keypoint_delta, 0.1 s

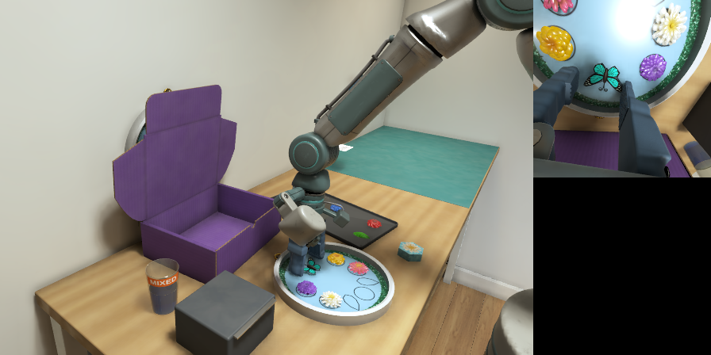R 88 451 637, -4 100 -6, -62 -7 -78, 62. Base. Camera 1292, 2 37 93, 100 -5 0

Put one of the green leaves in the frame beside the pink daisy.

R500496500500500500500500500 B500500500
